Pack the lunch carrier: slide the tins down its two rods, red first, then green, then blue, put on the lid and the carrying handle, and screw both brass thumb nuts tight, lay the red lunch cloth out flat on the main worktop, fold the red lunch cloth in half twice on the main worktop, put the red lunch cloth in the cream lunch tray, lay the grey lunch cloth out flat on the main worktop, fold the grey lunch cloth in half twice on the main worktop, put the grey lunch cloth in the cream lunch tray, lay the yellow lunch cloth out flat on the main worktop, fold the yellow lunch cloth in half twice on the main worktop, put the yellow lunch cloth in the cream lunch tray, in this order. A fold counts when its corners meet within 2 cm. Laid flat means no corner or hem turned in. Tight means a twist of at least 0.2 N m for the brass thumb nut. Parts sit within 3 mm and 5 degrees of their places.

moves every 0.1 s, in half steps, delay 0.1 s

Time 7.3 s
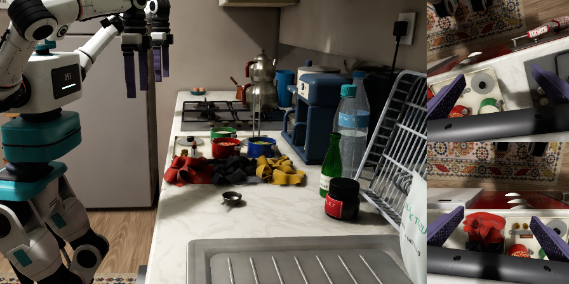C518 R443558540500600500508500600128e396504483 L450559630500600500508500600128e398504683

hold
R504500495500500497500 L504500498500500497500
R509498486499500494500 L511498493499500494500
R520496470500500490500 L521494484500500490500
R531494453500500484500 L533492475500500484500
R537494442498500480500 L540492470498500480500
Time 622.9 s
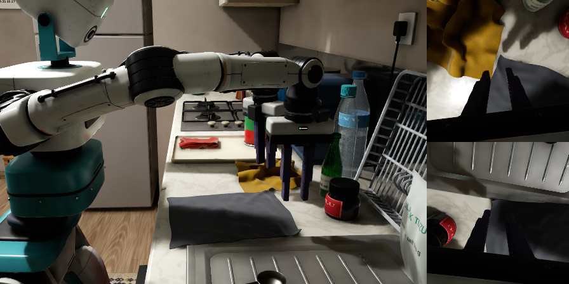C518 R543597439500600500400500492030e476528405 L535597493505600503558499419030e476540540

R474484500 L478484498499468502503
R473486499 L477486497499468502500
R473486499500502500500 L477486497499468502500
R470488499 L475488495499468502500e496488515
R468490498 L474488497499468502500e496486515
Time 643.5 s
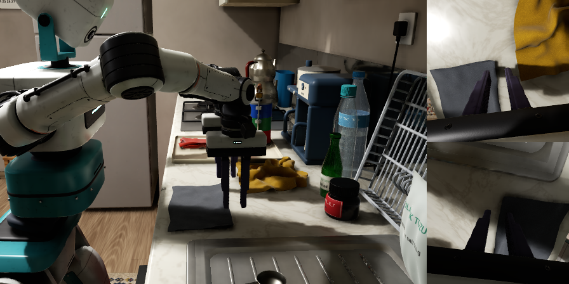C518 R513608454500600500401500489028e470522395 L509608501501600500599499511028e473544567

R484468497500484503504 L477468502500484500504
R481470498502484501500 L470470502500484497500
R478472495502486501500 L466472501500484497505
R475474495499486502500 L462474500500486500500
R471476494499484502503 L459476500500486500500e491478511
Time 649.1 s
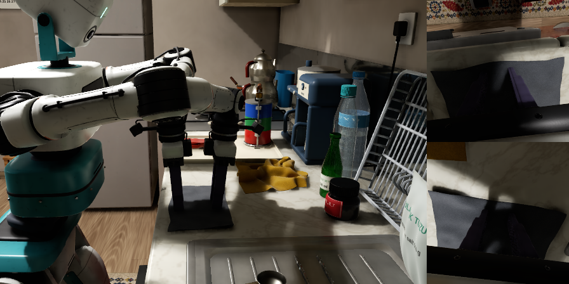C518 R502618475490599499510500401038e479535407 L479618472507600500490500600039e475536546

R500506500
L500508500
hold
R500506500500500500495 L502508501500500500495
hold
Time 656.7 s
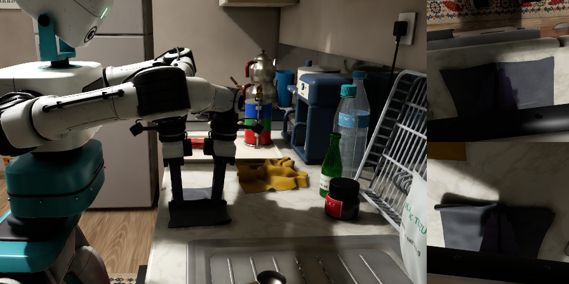C518 R502617474490599500510501401002e479535407 L479617472507600501490500599005e475536546

R500462500 L499462502
R500462500 L500462500
R500462500500504503500 L500462500500504500500
R500462500500508503500 L499462502500508500500
R500460497500510500500 L499460502500510500500
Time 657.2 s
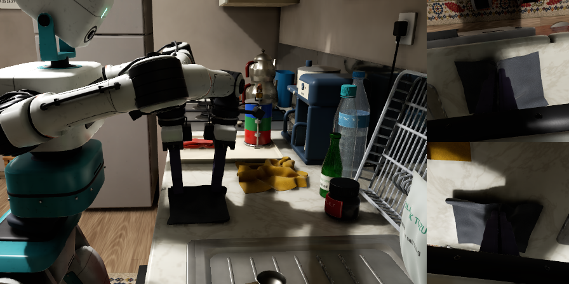C518 R502607474489599499508500400002e478531407 L479607472507600500492500600005e474532547

R498458496500512500500 L497458500502512501500
R496456492500512500500 L496458502500512500500
R496458492500512500500 L495458503501512498500e492476504
R496462492500512500500 L495462503501512498500e492478504
R496466489500514500500 L495468503502514501500e493484505
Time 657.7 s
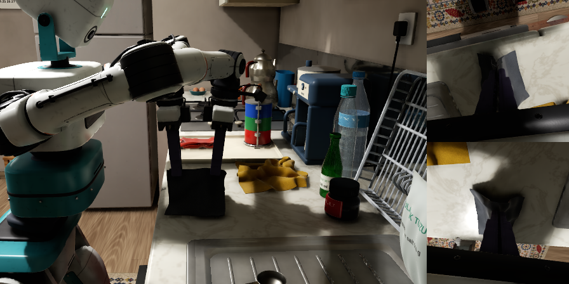C518 R501595473489599501497501400002e475525405 L478595473507600499502500600005e472527548

R496476489500514500500 L496476502500516503500
R493484489499516502500 L495482503500516500500
R490490490499522502500 L492490504500522500500
R489492488498526499500 L491492505500528500500
R486492486498528499500 L488494506500528500500
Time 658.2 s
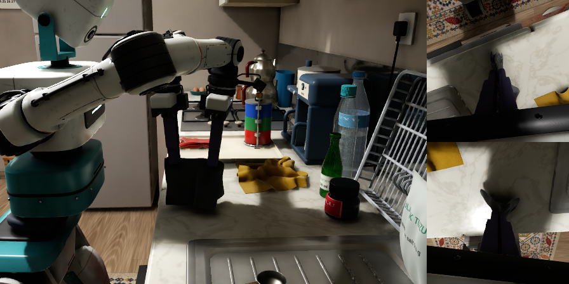C518 R499589470489599502482500402002e473522402 L476589474507600499518500598005e471524550

R481494485500530500500 L487494507500528500500
R479494485500528500500 L487494507502528501500
R474494484500528500500 L485496509502528501500
R471496484500528500500 L484496507500530500500
R471496484499528502500e479486475 L484496507500530500500
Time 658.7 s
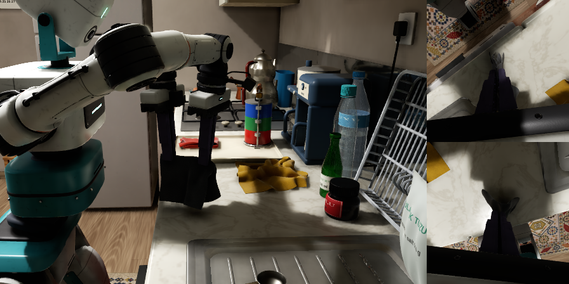C518 R494587466491599505456500410002e469519395 L473587476506600497544500590005e471526552

R471496484499528502500e476484475 L484498507500528500500
R469496485500528500500 L482498506502528501500
R467498486500528500500 L481498505502528501500
R469498485499530502500 L482498503500528500500
R469500488500528503500 L483500505500528500500
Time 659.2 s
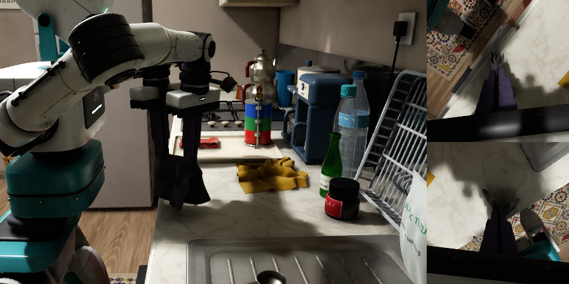C518 R486586462492599507433500426002e462516388 L468586477505600496567500574005e472527555

R470500489500526500500 L483500505500528500500
R466500488500526500500 L482500503500526500500e500500503
R462500490500526500500 L480500502502526501500e500498500
R458500489499526502500 L479502501502526501500
R455500489499524502500 L479502501500526500500
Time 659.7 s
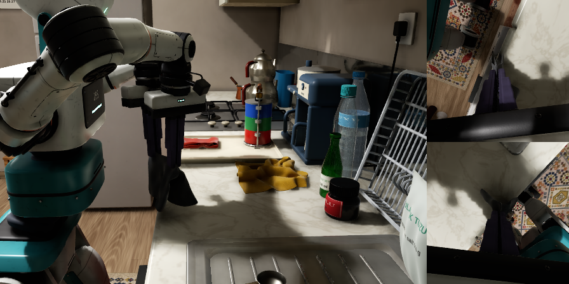C518 R476586459494599509416500446002e456514381 L463586478504600494584500555005e472528556

R456500490500524500500 L479502501500526500500
R455502492500524500500 L479502501500524500500
R458502492500526500500 L482502500500524500500
R462502493500526503500 L483502502500526500500
R468502495500524503500 L484502500500526500500
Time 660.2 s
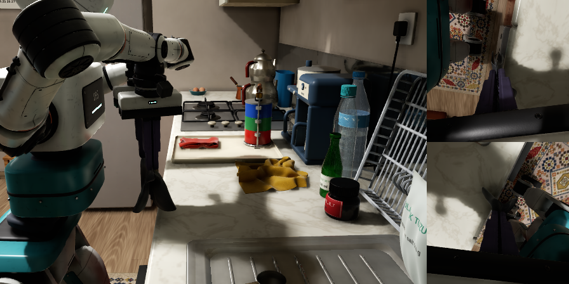C518 R464586456497599510406501467002e450512376 L457587478503600493594500533005e472530555

R474504497500524500500 L487504500502524501500
R481506498500520500500 L489508501502520501500
R490512497499514502500 L492512501500514500500
R494524498 L496524499500508500500
R496534499e506502502 L497534500
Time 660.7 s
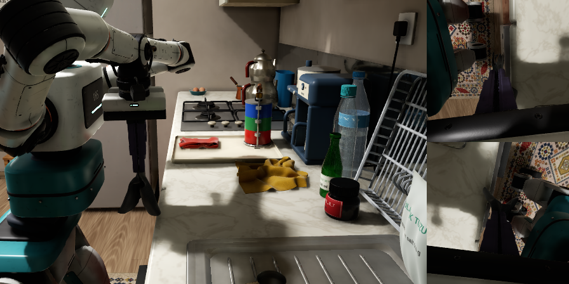C518 R458588455499599510401500487002e446510375 L454589478501600493599500513005e473532554

R497534500e506502505 L497534500
R498526499e506502502 L499526502
R500514500 L500514500
R500504500 L500504500
hold
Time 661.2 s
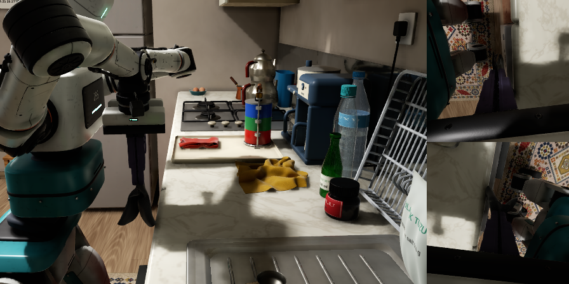C518 R457595455498599510401499487002e448511376 L454596478501600493599500512005e474536554

hold
hold
hold
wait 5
R496506499500502503500 L496506499499502504500
R488514498499504507500 L491512498498502509500
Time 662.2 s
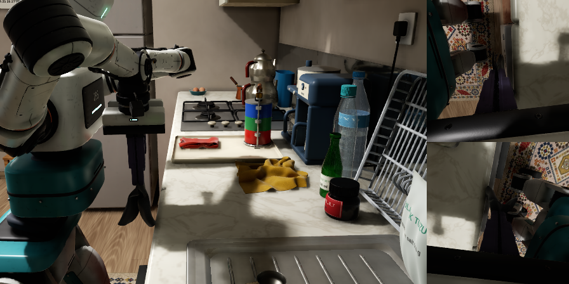C518 R457595455498599510401499487002e448511376 L454596478501600493599500512005e474536554

R487520497498504512500 L491516498498504512500
R488520498500504513500 L493516499499504514500
R500514500500504510500 L503512500498504512500
R510508500499504504500 L512506502
R520502501500504500500 L522504502500502500500
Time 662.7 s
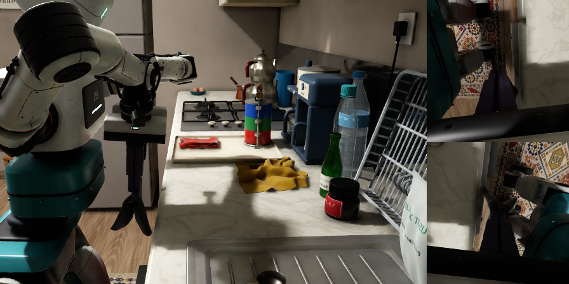C518 R455600455489599510401490491002e451513376 L452600478490599492599510509005e475542556

R527502501 L530502501500504500500
R533502501500502500500 L536502501
R534502502500504500500 L539502503500502500500
R534502502 L536502503498502499500
R532504502500502500500 L532504502498502499500
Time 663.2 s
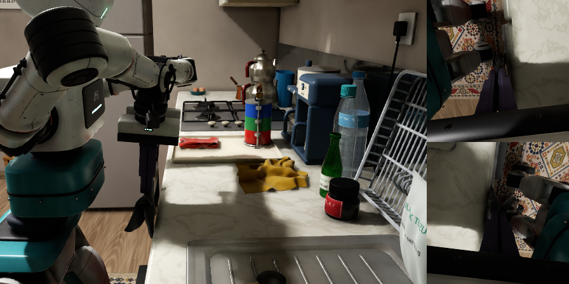C518 R462600455489599510401490494002e453515377 L460600478489599492599511507005e475544558

R527506501499502502500 L530506501500502500500
R527508501 L527508501500502503500
R527508501 L527508501e500502500
R527508501499502502500 L529510503500502500500e499498504
R526510500 L527510501500502500500e500504503
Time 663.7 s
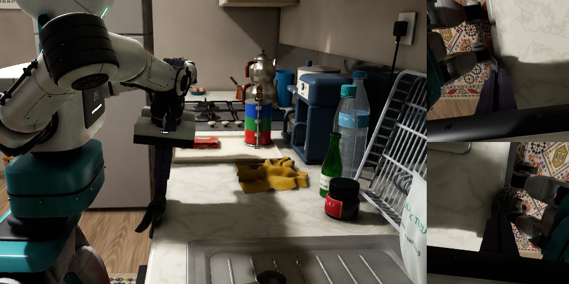C518 R470602456489599510401489495002e457516379 L469602479488599492599513505005e475546559

R527512501 L527510501499502502500
R527512501502502501500 L527512501
R526510500500502503500 L527512501500502503500
R526510500 L527510501
R526512503499500502500 L526512503500500503500
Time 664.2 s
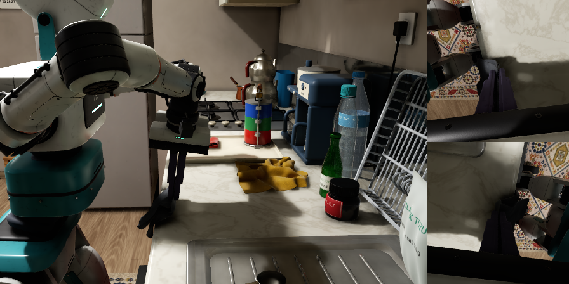C518 R478605456486599510401487497002e460519382 L476605479486599492599514503005e476548559

R526512503499500504500 L526512503500500503500
R527512501 L527512501499500504500
R526512500500500503500 L526512500499500504500
R526512500500500503500 L524512502
R526512503499500504500 L524512502500500503500
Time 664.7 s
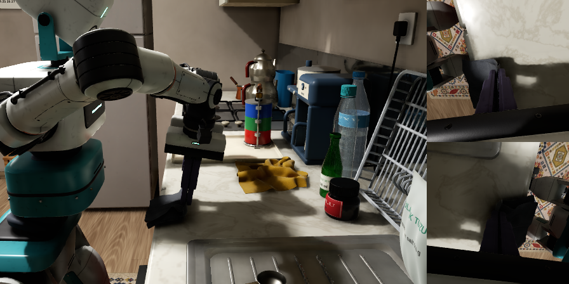C518 R485608457483598510401483497002e464521385 L483608480482598492598518503005e476551558

R527512501499500504500 L526512500499500504500
R527512501500500503500 L527512501499500504500
R527510501500500503500 L527510501500500503500
R527508501499500504500 L526508503500500503500
R527508501499500504500 L527508501499500504500
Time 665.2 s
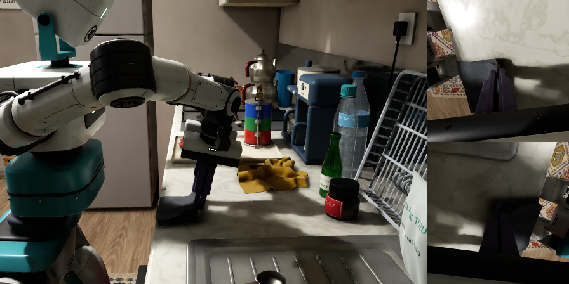C518 R492611457479597509402479496002e469525389 L491611480479597491598522503005e476553555

R527508501500500503500 L527508501499500504500
R527506501500500503500 L527508501500500503500
R522506502500502503500 L522506502500500503500
R514504501 L514504501
R507502501499500502500 L507502501
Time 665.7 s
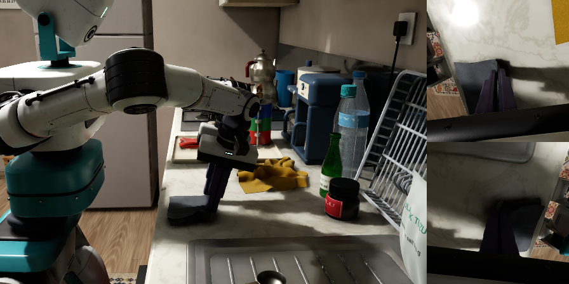C518 R499613457475596509403476497002e472528393 L498614481475596491597526503005e477555551

R503500500 L503500500
hold
hold
R500500500500500500528 L500500500500500500525
hold
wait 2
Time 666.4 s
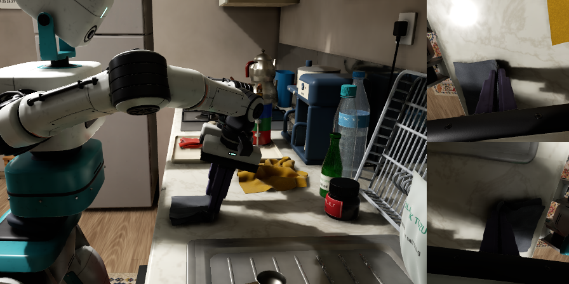C518 R500613458475596509403475497002e473529394 L499614481475596491597526503005e477555551

hold
hold
hold
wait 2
R503500500501500496500 L503500500500500497500
R506500499501500493500 L507500501501500493500
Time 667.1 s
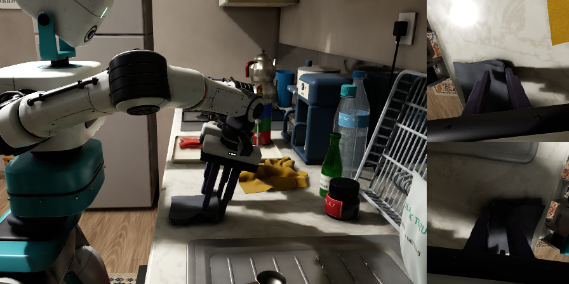C518 R500614458474596509403475497030e473529394 L499614481475596491597526503030e477555551

R510502500500500490500 L510500500502500488500
R514504501501500486500 L514500501501500486500e501488506
R514504501501500483500 L514502501501500486500e498484512
R516502500501500483500 L514502501501500486500
R516502500501500486500 L516504500501502486500
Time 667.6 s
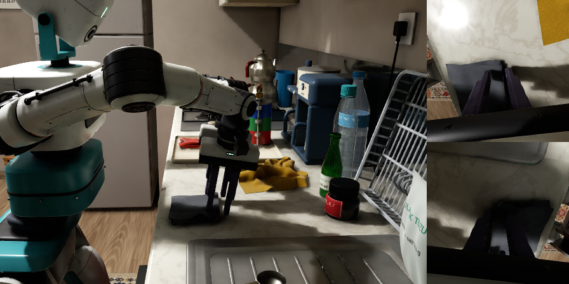C518 R503614458485598510401486497030e471527392 L502614481485599492599515504030e477552553

R516506500501500486500 L516504500501500486500
R513506500501500486500 L513504500500500484500
R510504500500500487500 L512506502500500487500
R506506502501500493500 L507508501501500493500
R504508501 L504508501
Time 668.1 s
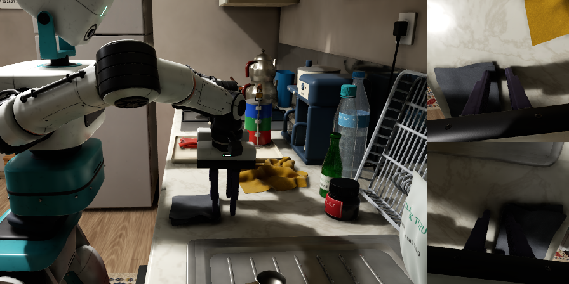C518 R507615458499599511400499497030e469525390 L505615481498600493600502503030e476551555

R501506498500500500500
hold
hold
R500500500
R500498500
R500490500 L498492499
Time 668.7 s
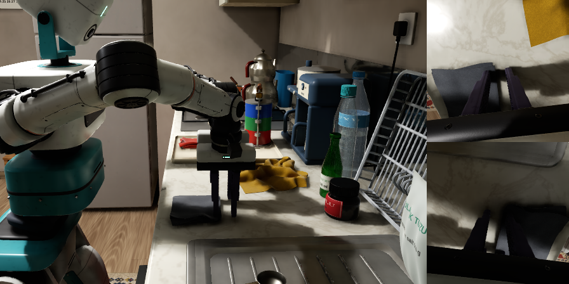C518 R507616458500599511400500496030e470525390 L506616481499600493600501503030e476551555

R500482500500498500500 L498482499
R498472499 L497470500500498497500
R497466497500496500500 L494464501
R495466496501496498500 L492468501500498497500
R495472493503496497503 L493474499498498496503
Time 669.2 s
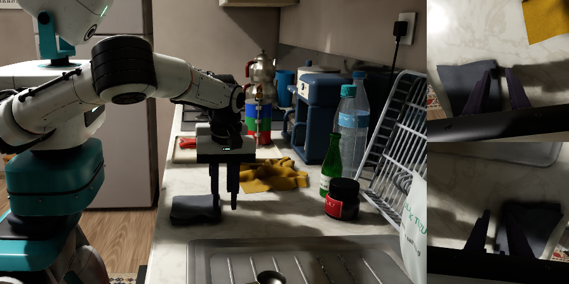C518 R507611457500599511400500495030e468523389 L505610481501600493600500504030e476549555

R493476492505496494500 L488476498496498492500
R490476490506496492505e471490472 L487478497496498492505
R484476487506496492500 L485480496496498492500e495484516
R481478485508494493500 L483480496496498492500
R480480481508494493500 L478482495496498492500
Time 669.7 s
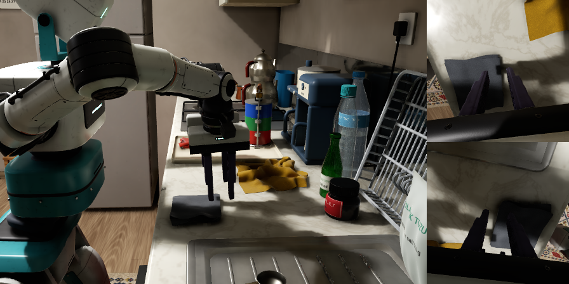C518 R504603455505599515401507491035e462520382 L502604481508599490600493506035e475545559

R478482480506496492504 L477484494496500492504
R474484479506496492500 L475486493496500492500
R470486476508496493500 L472488493496498492500
R469490472508496493500 L469490490496498492500
R469492472506496492503 L469492490496498492503
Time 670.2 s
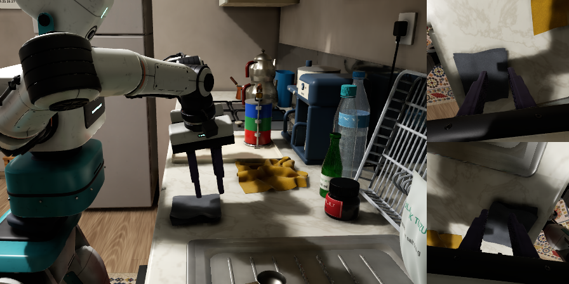C518 R498599449512597523402515487039e451523370 L495600479516598487598485508039e474542562

R472494477505496494500 L472496493496498492500
R478498482505496497500 L481498495
R489500491 L490500497498500499500
R497500497500500500500
hold
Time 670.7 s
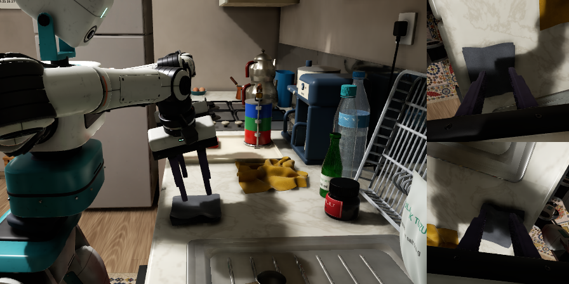C518 R491597444516594529403521485042e441528360 L489598477522596484597479510042e474541563

hold
R499500502497494500500 L502498504
R496500502496488499497 L504496511499500502500
R493502505494480498500 L506494518497500503500
R492502507491474498500 L505494519498502506500
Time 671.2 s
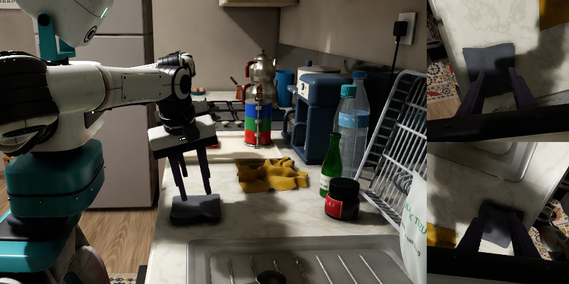C518 R491597444515595527404521481042e442528361 L490598478522596484597479510042e474541564

R492500507491472498500 L506494521498502506500
R491500505491472498497 L508494522497500503500
R491502505491472498500e510486513 L506492521497500503500
R492502507491472498500 L505492519497502503500
R492502507491472498500 L508494519496502505500
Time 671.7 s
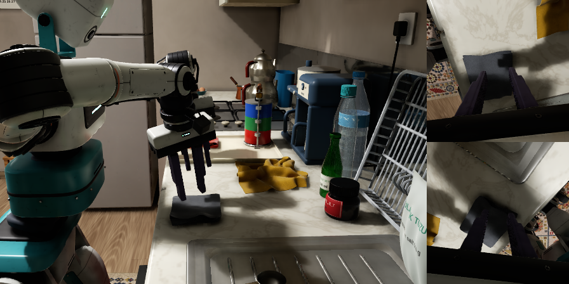C518 R489598446511597523413520455036e445525364 L491596484518597481598484510042e472542570

R492502507491470498500 L506496518
R491502505491472498500 L506498518497500503500e492498519
R491502505493472497496 L503498518498500506500
R492504507493472497500 L503498518498500506500
R492504507491472498495 L505498517497502503500
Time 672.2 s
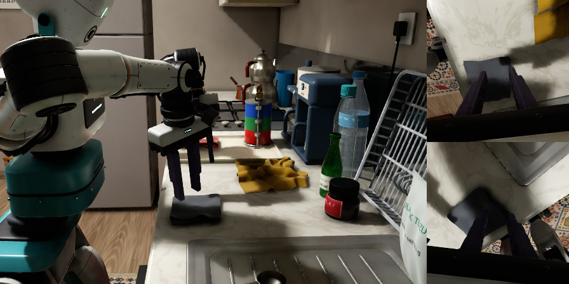C518 R486598447507598517429517431036e449523368 L493595489514597478599488509042e470543576

R492504507493472499500 L506498515497502503500
R492504507493472499500 L503500515496502505500
R492506507493470499500 L503502515496500505500
R491508508494470501500 L504500514497500503500
R491510505494472501500 L504500514497502503500
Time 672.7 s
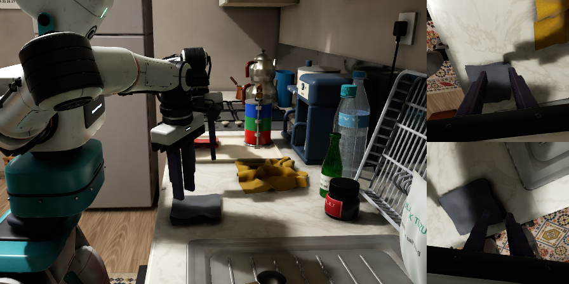C518 R484599449504599512451512414031e453522372 L494595493510596475599492508042e468545581

R491512505494472501500 L504502514497502503500
R492512507494472501500e513494519 L503502513496500505500
R492514507492472501497 L503500513496500505500
R492516507493472499500 L503502513497502503500
R491518508494470501500 L503502513497502503500
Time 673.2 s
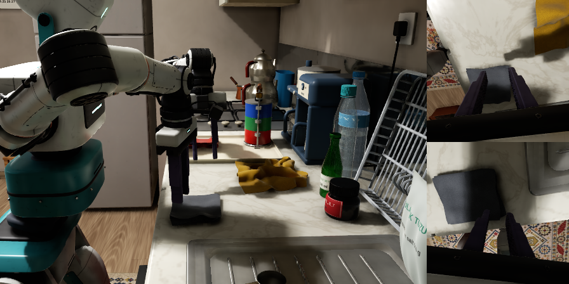C518 R482603451501600506476506403031e457521377 L495595497506596472600496507042e466547585

R491518508494470501500 L501504511496500505500
R492516507494472501500 L501504511496500505500
R493514505494478501500 L501504508
R495510503497484500500 L502502504500502503500
hold
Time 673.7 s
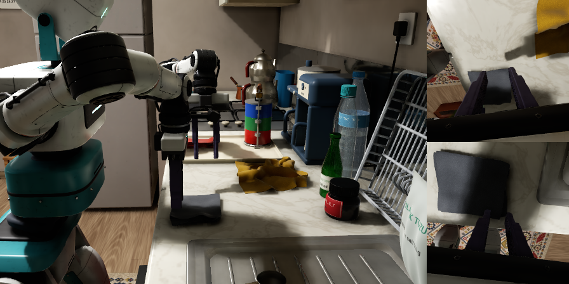C518 R479607453500600500502500400028e462522381 L495596500502595469600500507042e464549587

R500502500500498500500 L500500500500500500500
hold
hold
R500504500
R500508500
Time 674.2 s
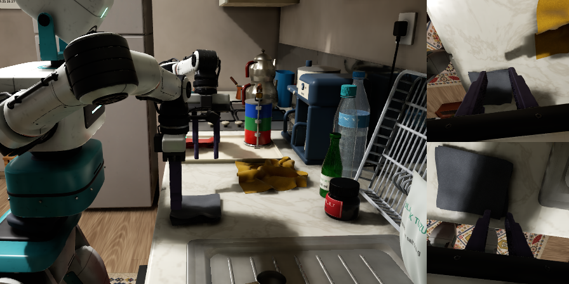C518 R479608453500600500506500400028e462522382 L495596500502595469600500506042e464549587

R497512500
R497516500
R498518499
R498518499
R497518500
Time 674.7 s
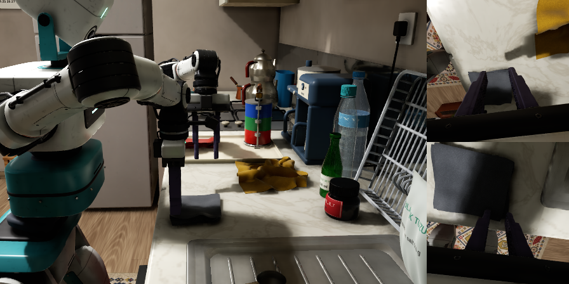C518 R479611453500600500506500400028e463524382 L495596500502595469600500506042e464549587

R497518500
R498514499
R498510499
hold
hold
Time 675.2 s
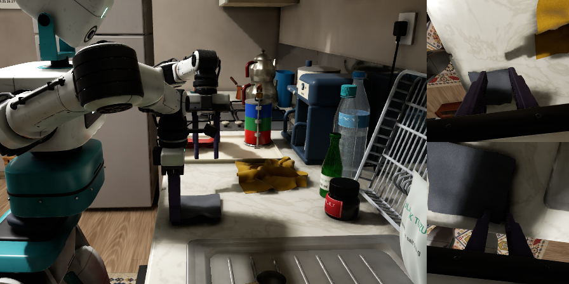C518 R478616453500600500506500400028e464525382 L495596500502595469600500506042e464549587

R500500500
hold
hold
R500500500500500500495
R500502500
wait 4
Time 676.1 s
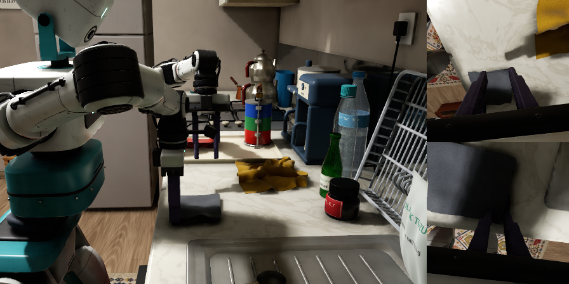C518 R478616453500600500506500400023e464526382 L495596500502595469600500506042e464549587

R500500500500500500495
hold
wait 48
R500500503500500500494
hold
R500500500500500500494
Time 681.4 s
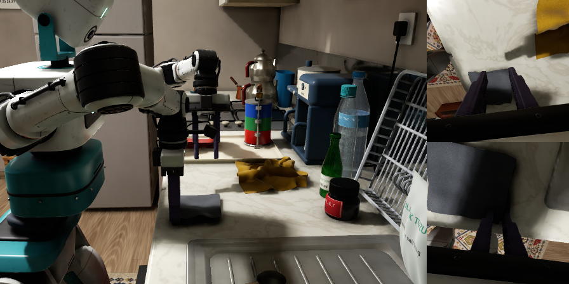C518 R478616453500600500506500400018e465526382 L495596500502595469600500506042e464549587

hold
R500500500
hold
R500500500500500500496
hold
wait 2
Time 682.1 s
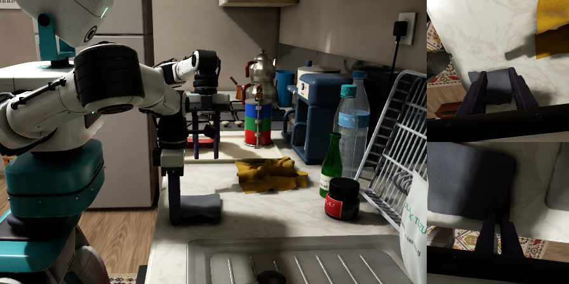C518 R478616453500600500506500400007e465526382 L495596500502595469600500506042e464549587

R500500500500500500495
hold
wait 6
R500498500
R500494500
R500488500
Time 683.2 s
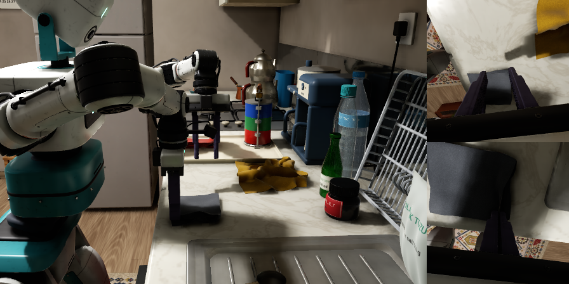C518 R478616453500600500506500400002e465526382 L495596500502595469600500506042e464549587

R500486500
R501488498e494488501
R501492496
R501496496
R499500494
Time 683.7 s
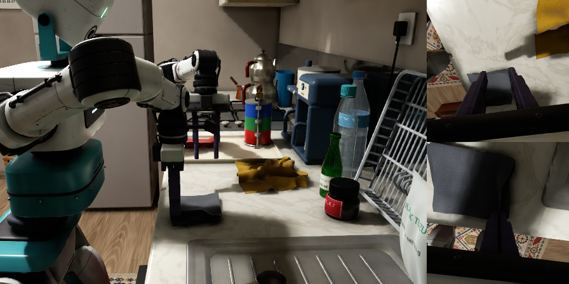C518 R478613452500600500506500400002e463523382 L495596500502595469600500506042e464549587

R502500491
R503500490
R502502491
R501502493
hold
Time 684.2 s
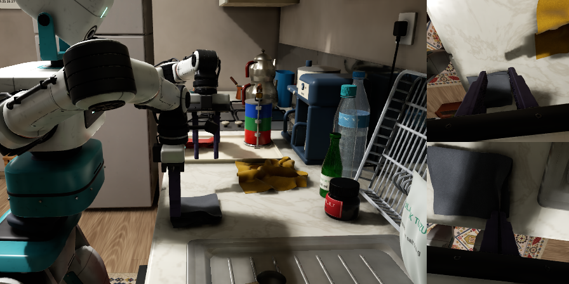C518 R479613450500600500506500400002e462524380 L495596500502595469600500506042e464549587

R501500498
hold
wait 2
R500500500503500500500
R500500500508500499500
R500502500514500501500 L500500500
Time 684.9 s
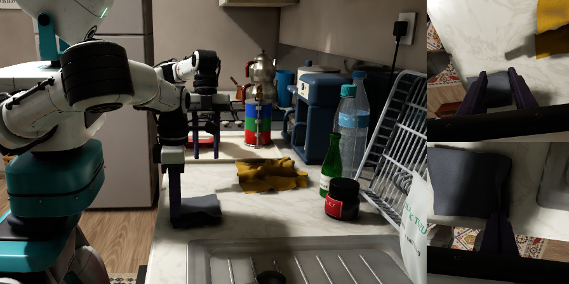C518 R479613450500600501506501400002e462525379 L495596500502595469600500506042e464549587

R501504498517500501500
R501504498520500501500
R498502499520500501500
R498502499520500501500
R501502498519500502500
